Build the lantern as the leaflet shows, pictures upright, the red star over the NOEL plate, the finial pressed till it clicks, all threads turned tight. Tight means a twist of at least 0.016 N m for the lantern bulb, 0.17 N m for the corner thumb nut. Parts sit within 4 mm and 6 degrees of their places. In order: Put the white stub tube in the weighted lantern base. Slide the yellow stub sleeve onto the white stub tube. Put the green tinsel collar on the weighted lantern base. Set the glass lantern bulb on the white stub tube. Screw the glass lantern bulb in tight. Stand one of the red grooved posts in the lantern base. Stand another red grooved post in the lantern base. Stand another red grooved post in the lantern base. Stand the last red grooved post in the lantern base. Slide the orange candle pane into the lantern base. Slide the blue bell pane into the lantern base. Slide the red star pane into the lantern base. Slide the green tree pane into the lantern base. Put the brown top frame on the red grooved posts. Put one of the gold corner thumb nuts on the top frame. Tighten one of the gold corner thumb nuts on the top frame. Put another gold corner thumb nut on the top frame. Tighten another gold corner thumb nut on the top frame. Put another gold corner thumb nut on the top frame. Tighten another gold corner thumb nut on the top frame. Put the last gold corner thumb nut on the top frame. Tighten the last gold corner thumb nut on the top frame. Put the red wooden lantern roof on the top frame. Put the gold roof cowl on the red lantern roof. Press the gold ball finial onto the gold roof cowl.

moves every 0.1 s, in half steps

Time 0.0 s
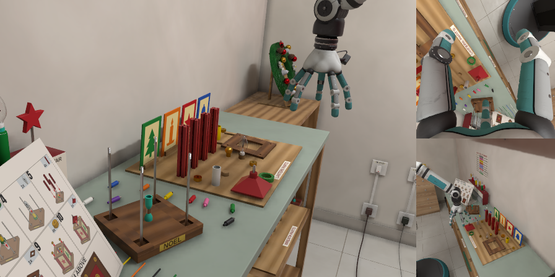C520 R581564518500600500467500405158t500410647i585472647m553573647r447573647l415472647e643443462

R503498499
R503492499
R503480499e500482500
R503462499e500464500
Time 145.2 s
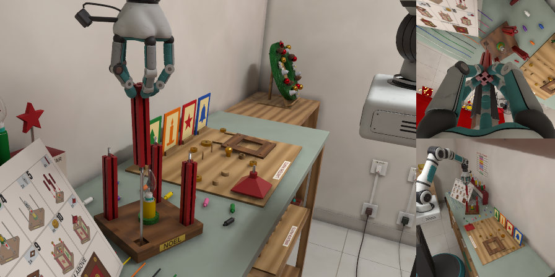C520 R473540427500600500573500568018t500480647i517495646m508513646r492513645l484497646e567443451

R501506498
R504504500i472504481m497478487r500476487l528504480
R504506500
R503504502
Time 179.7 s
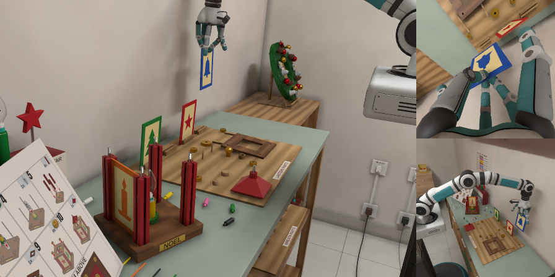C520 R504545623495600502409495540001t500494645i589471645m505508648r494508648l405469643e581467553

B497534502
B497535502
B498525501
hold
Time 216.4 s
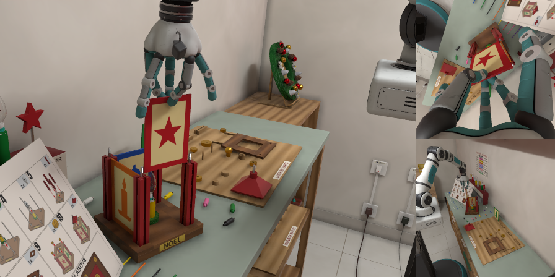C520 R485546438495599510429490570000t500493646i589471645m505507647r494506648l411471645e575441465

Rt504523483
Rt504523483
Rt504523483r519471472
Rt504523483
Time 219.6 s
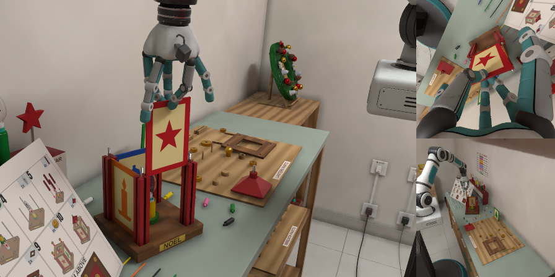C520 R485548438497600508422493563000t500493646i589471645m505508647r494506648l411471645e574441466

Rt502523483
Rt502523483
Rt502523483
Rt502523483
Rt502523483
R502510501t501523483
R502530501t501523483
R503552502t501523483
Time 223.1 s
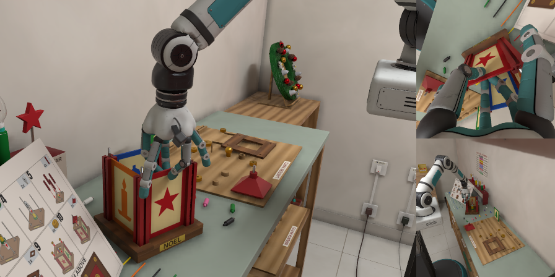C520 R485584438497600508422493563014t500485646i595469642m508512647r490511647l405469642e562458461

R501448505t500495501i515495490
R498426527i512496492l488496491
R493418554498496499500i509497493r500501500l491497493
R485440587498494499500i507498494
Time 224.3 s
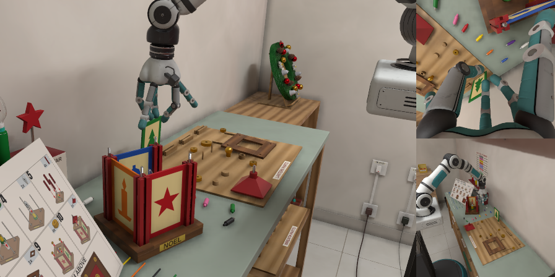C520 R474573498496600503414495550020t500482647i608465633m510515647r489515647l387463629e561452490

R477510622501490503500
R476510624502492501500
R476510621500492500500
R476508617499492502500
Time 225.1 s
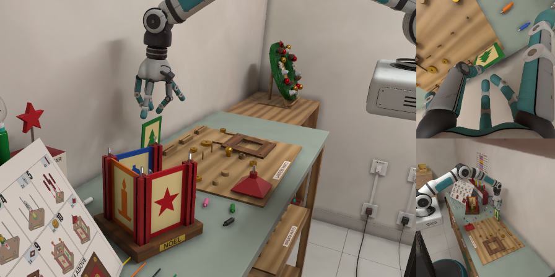C520 R466580537495600502409495541020t500482647i608465633m510515647r489515647l387463629e555468510

R501506503
hold
hold
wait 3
R502518501
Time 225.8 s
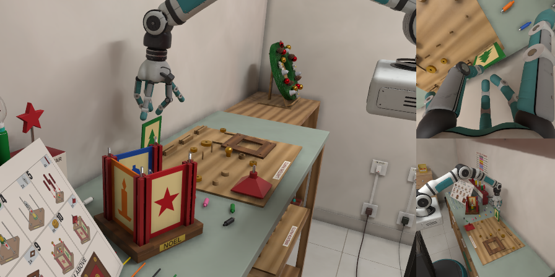C520 R465581537495600503409494541020t500482647i608465633m510515647r489515647l387463629e555469510

R501536503
R501542503
R501534503
R502520501
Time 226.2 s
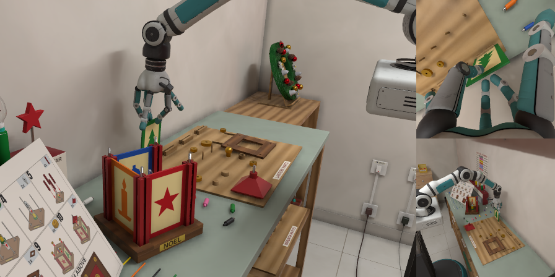C520 R465588537495600502409495541020t500482647i608465633m510515647r489515647l387463629e553474511

hold
hold
hold
Rt500504500i505498496m498497500r502497500
Rt500506500m497495500r503495500
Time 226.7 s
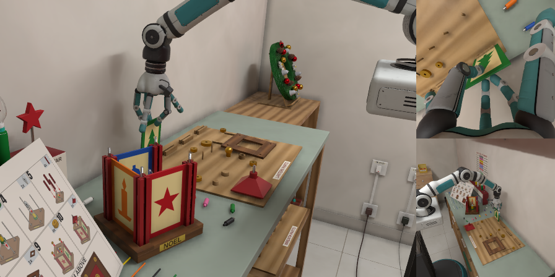C520 R465590537495600503409494541018t500484647i610464632m509514647r490514647l387463629e553475511

Rr503495500
Rt500506499m497495499r504495499
Rt500506499m497495499r504495499
Rt500505500m497496500r504495500
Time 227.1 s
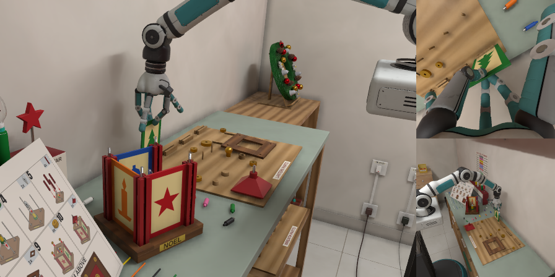C520 R465590537495600503409494541005t500491647i613463629m507509647r493509647l387463629e553475511

Rt500501500m496496500r504495500
Rt500505497i499500501m496496497r504496497l501500501
Rt500515490i495502504m491489491r509489490l504501504
Rt500524482i494502505m486483483r513483483l506502505
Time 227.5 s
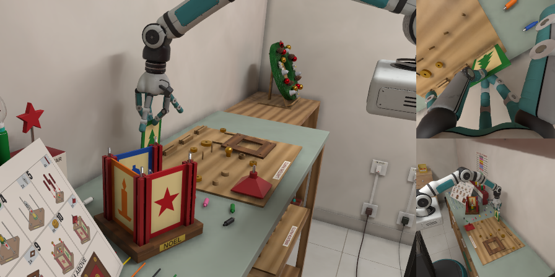C520 R465590537495600503409494541002t500492646i610464631m506507647r494507647l389464631e553475511

R504486500t500525481i494502505m486482483r514482482l507502506
R504466500i494502505m486482484l506502505
R504452500i494502505r514482484l506502505
R505452499i494502504l506502505
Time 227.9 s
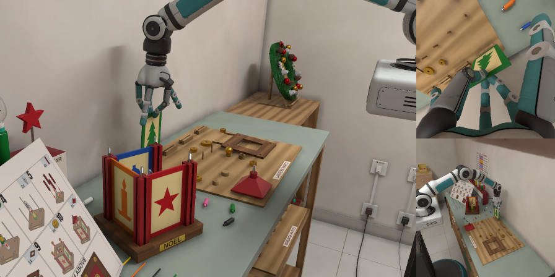C520 R465583537495600503409494541000t500493645i603466637m506507646r494507646l396466637e554471511

R505464499i494502504l506502504
Ri494502504l503501502
Ri493502504m486482484
Ri493502504
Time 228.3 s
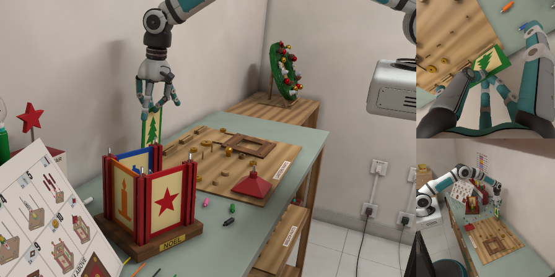C520 R465580537495600503409494541000t500493645i596469642m506507646r494507646l403468642e555468510

Ri493502504
hold
hold
hold
hold
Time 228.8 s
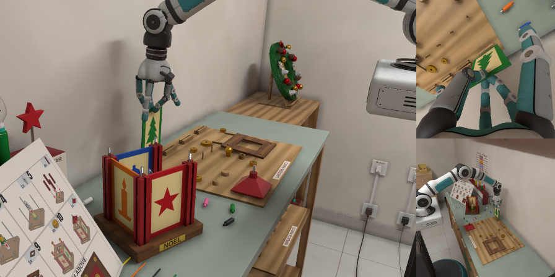C520 R465580537495600503409494541000t500493645i590470645m506507646r494507646l403468642e555468510

R510480480500492500500
R517462457498482499500
R523444427499468497500
R528436407499458497500
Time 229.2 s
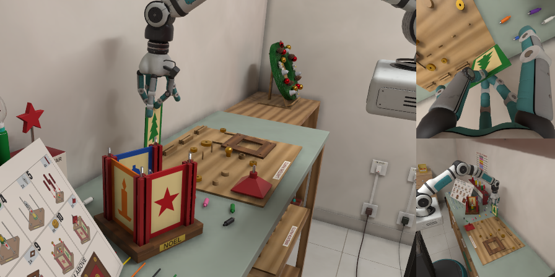C520 R468573528496600502404495529000t500493645i590470645m506507646r494507646l403468642e558461506

R531430395501454498500
R535432392499452497500
R534434390500452496500
R533434391500452496500
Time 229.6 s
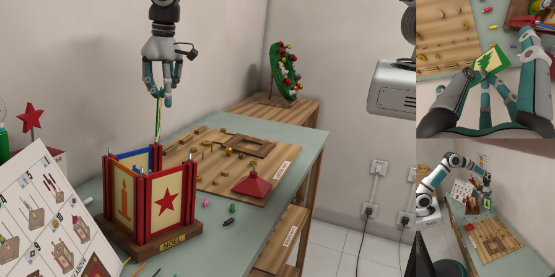C520 R474559505496600501400497494000t500493645i590470645m506507646r494507646l403468642e566447495

R534434390498450496500
R535432392498450496500
R535430392498452496500i499501500r514483485
R533432391499452497500
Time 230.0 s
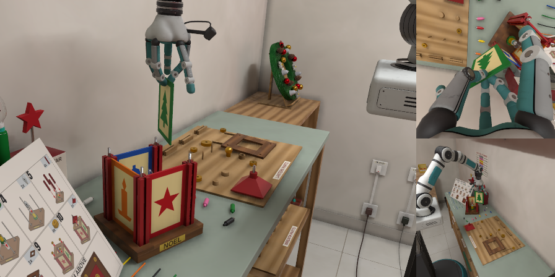C520 R480545481498600500409499458000t500493645i590471645m506507646r494507646l403468642e574438485

R532440393499452497500
R530452401497456498500
R521490435497472498500
R512526472498486499500
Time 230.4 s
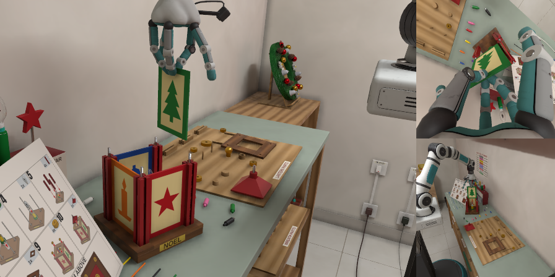C520 R485536462500600499425499434000t500493645i589471645m506507646r494507646l403468642e579435478

R505530496
hold
hold
R504496500
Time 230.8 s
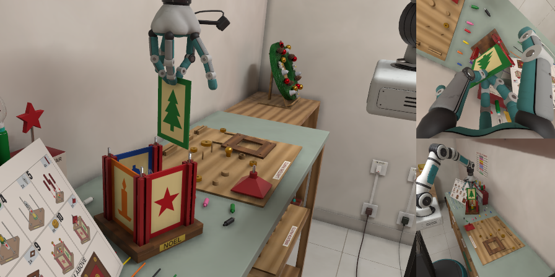C520 R486540460500600498427499432000t500493645i589471645m506507646r494507646l403468642e578436478

hold
hold
hold
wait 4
R502518501
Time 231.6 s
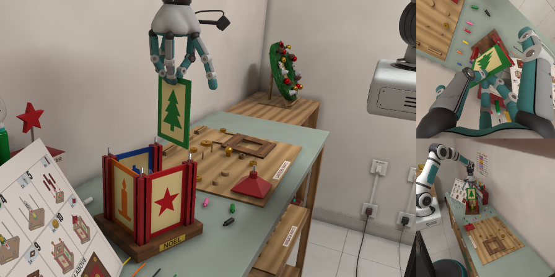C520 R486541460500600498427499432000t500493645i589471645m506507646r494507646l403468642e578436478

R502536501
R502532501
R502516501
R503508502
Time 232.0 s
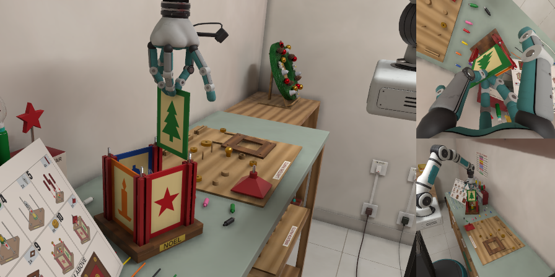C520 R486547460500600498427499432000t500493645i589471645m506507646r494507646l403468642e576438477

R503508502
R503504502
Rt499524481m485482483r514484486
hold
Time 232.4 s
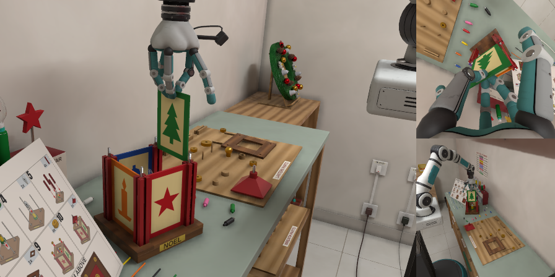C520 R486548460500600498427499432000t500493645i589471645m505507646r494507646l403468642e575438477

hold
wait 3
R502520501
R503544502
R504564500
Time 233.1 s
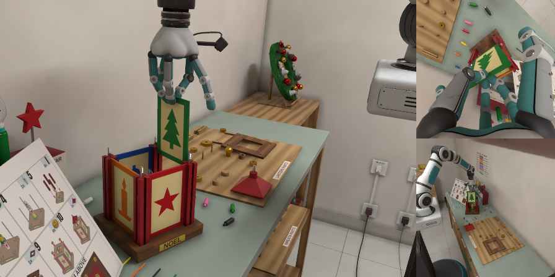C520 R486551460500600498427499432000t500493645i589471645m505507646r494507646l403468642e573440477

R504570500
R504576500
R503576502499500502500
R503576502
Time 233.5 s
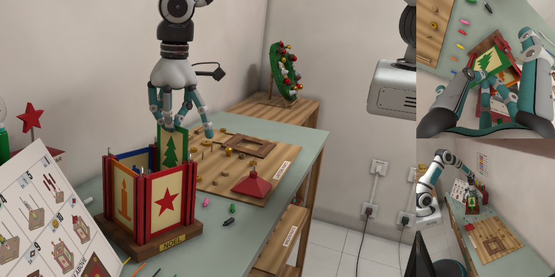C520 R486569460500600498427499432000t500493645i589471645m505507646r494507646l403468642e567446476

R504572500
R504556500
R503540499
R503528502
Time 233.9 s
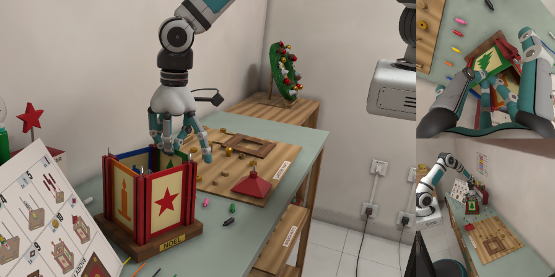C520 R486582460500600498427499432000t500493645i589471645m505507646r494507646l403468642e562452475

R503522502
R503510502
R502502501501500503500
hold
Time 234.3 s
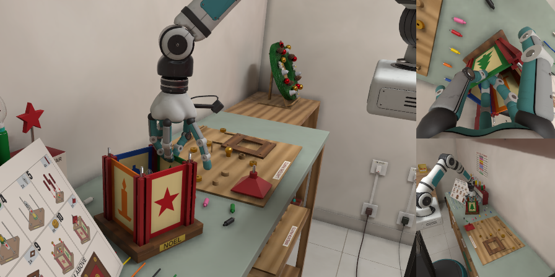C520 R486585460499600498427498432000t500493645i589471645m505507646r494507646l403468642e561454475

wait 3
Rt499523482
hold
hold
Rt500512492m492490492r507491494l499500499
Rt500501500m500499500r500499500l499500500
Rt500499500m500501500r500501500
Rr500501500
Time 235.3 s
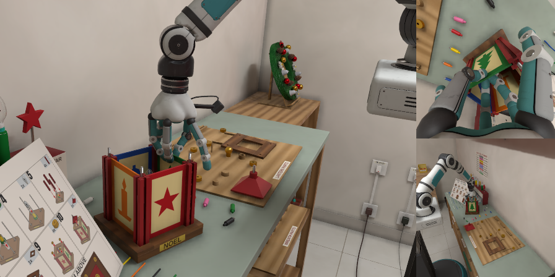C520 R486585460499600498427498432005t500491646i589471645m507509647r493509647l403468642e561454475

Rt500500499m500500499r500500499
Rt500499499i502499499m500501499r500501499
Rt500495499i503499499m502503499r498503499
R504494500t500491501i512496493m503505500r497505500l492497494
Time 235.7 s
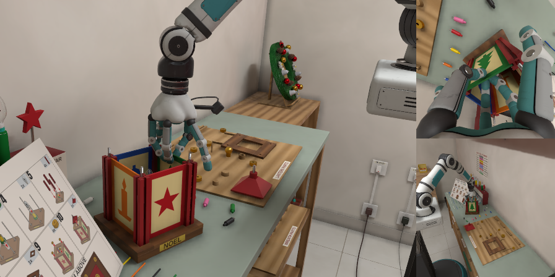C520 R486585460499600498427498432009t500488645i591471644m508510646r492510646l402468641e561454475

R504478500i513496492l490497492
R503460499i513496492l491497493
R502442501i511496492l491497493
R503434502i509497493r499501500
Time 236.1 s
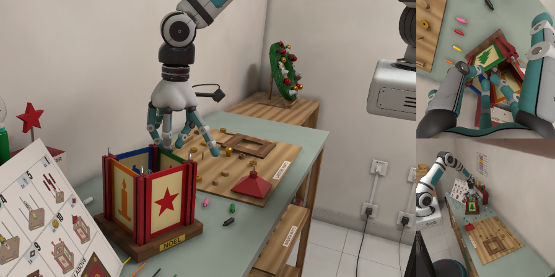C520 R486576460499600498427498432019t500482646i606466635m510514647r490514647l390464632e564450475

R503442502i507497494l496499496
R503458502
R502476501l497499497
Ri501500499
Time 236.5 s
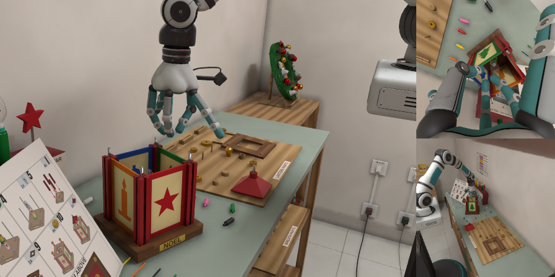C520 R486569460499600498427498432020t500482646i612463630m510514647r489515647l390464632e568445476

hold
hold
Rt500497502m503504502r498503502
Rt500479507m513517506r488517506
Rt500454507m528538506r473538506
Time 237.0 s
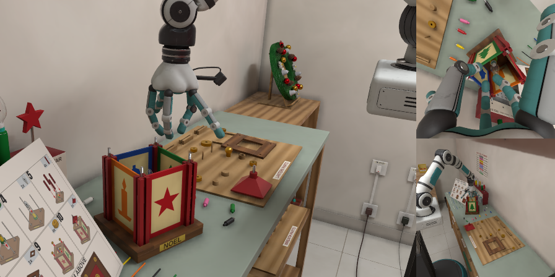C520 R486569460499600498427498432031t500476649i612463629m514518649r486519649l389464631e568445476

Rt500439500m532544502r467545502
Rt500451494m531543495r469542495
Rt500470493m520528493r480527493
hold
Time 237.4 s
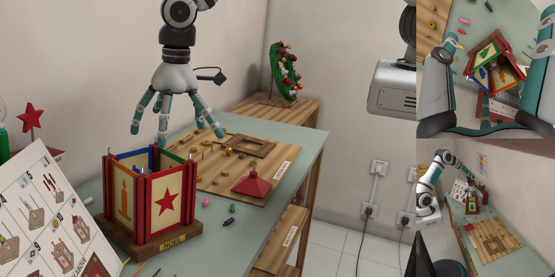C520 R486569460499600498427498432157t500412648i612463629m551569649r450569649l389464630e568445476

Rt500495498r496506497
hold
R511500513498504499500t500508499m498498499r501498499l499500499
R525502536500510500500t500512500m496495500r504495500
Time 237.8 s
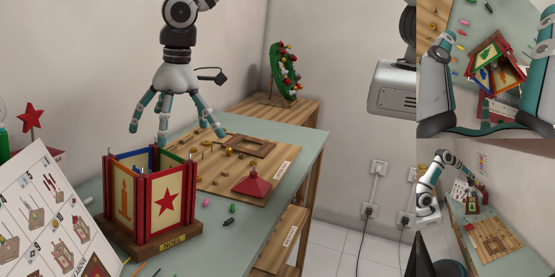C520 R487569461499600498426498433158t500412647i612463629m552572647r448572647l389464631e568445476

R542508565500518500500t500512500m494492500r505492500
R556514593500526500500t500509500m494492500r506492500l498499498
R566524608500530500500t500506500m494492500r506492500
R568532611502530501500t500505499m494492499r506492499
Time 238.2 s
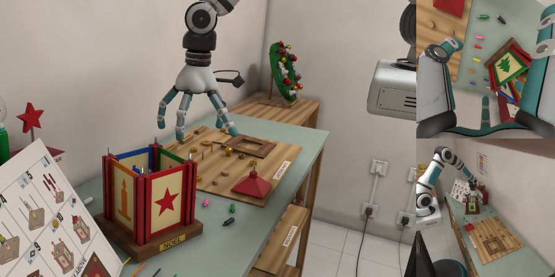C520 R499574482499600498414498449133t500426647i612463629m544561647r456561647l389464631e572440484

R568536611502530501500t500504500m494492500r506492500
R566538610502530501500t500505500m494491500r506491500
R567540609502532501500t500506500m494491500r507491500
R569542610502532501500t500507500m494491500r507491500
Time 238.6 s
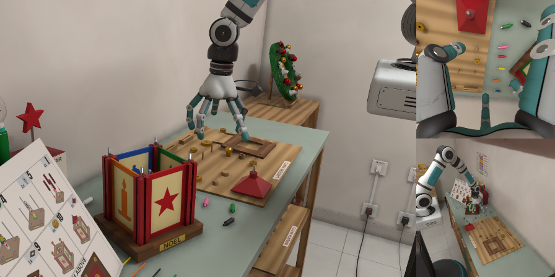C520 R512582502498600499406497467115t500432647i612463629m538552647r462552647l388463630e575438495

R568540611502530501500t500508500m493491500r507491500
R568540611502530501500t500508500m493491500r507491500
R566540610502530501500t500508500m493491500r507491500
R566540610502530501500t500508500m493490498r507490498
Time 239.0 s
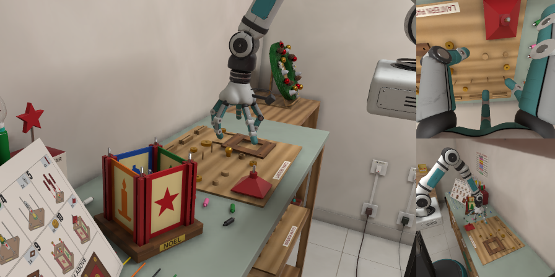C520 R528592528496600500400496492088t500443647i612463629m529540647r471540647l388463630e576440508

R566540610502530501500t500508500m493490494r507490494
R569540610502530501500t500509500m493490490r507490490
R568540611501530503500t500510499m496495494r503495494
R566540610501530503500t500511495m497496494r502496494
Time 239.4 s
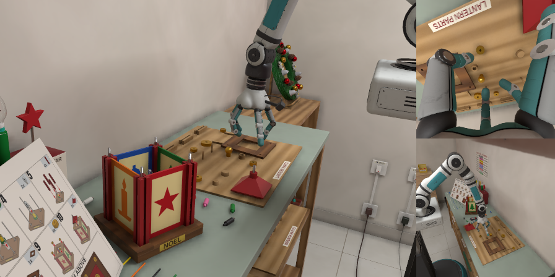C520 R540600549495600501401495512065t500452647i612463629m521530639r479529638l388463630e579445524

R566540610502530501500t500511492m498498496r502498496
R566538610502532501500t500508493
R566538608502530501500t500505494
R563544601502528501500t500504495
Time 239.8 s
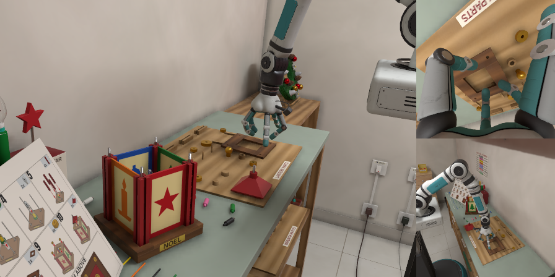C520 R556610575494600502407494536053t500465637i612463629m519527635r481527635l388463630e585452541

R547550577502520501500t500503499i499500501m499497498r501497498
R525554541502512501500t500499502i501500500m500500499r499500500
R507542511t500501499r499500500
R503518499m501501501
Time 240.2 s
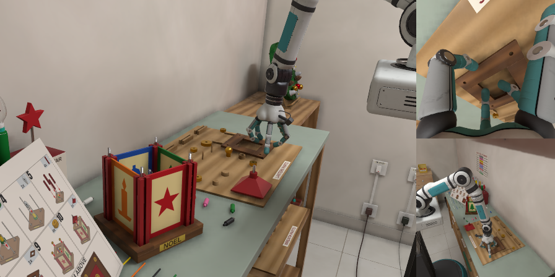C520 R561620583494600502410493543051t500466636i613464629m519527634r480527634l388463630e587462550

R501502498t500501497
hold
hold
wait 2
R499498497
